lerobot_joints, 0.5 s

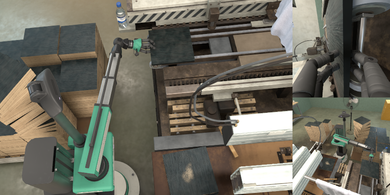R joints -78 175 169 -70 -78 -94, 455 806 262, 94 0 -33, -33 0 -94, 9, tips 18 -10 145, 18 15 146, -18 15 146, -18 -10 145. Torso joints 614. Camera 436 -399 1867, -3 45 -89, 100 -7 -7
{"j1.pos": -77.9, "j2.pos": 175.1, "j3.pos": 168.5, "j4.pos": -70.3, "j5.pos": -78.4, "j6.pos": -94.2, "grip.pos": 7, "thumb_x.pos": 18.3, "thumb_y.pos": -10.1, "thumb_z.pos": 145.1, "index_x.pos": 18.4, "index_y.pos": 14.9, "index_z.pos": 146.4, "middle_x.pos": -18.4, "middle_y.pos": 14.9, "middle_z.pos": 146.4, "ring_x.pos": -18.4, "ring_y.pos": -10.3, "ring_z.pos": 144.5, "t1.pos": 613.9}

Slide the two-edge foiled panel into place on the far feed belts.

{"j1.pos": -77.9, "j2.pos": 175.5, "j3.pos": 168.9, "j4.pos": -69.6, "j5.pos": -78.6, "j6.pos": -94.4, "grip.pos": 19, "thumb_x.pos": 18.3, "thumb_y.pos": -20.4, "thumb_z.pos": 146.0, "index_x.pos": 18.4, "index_y.pos": 23.2, "index_z.pos": 147.1, "middle_x.pos": -18.4, "middle_y.pos": 23.1, "middle_z.pos": 147.1, "ring_x.pos": -18.4, "ring_y.pos": -20.3, "ring_z.pos": 145.5, "t1.pos": 613.9}
